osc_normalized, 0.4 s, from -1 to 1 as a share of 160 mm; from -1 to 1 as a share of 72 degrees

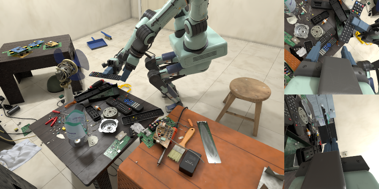R 475 342 556, 42 90 7, -3 -6 100, 5. L 366 445 613, 48 -10 -87, -18 -98 2, 70. Camera 332 1212 1091, -5 -78 -63, -99 10 -5

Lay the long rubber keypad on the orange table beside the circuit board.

[0.000, 0.000, 0.000, 0.000, 0.000, 0.000, 0.88, 0.302, -0.350, -0.086, 0.002, -0.027, -0.149, -0.49]
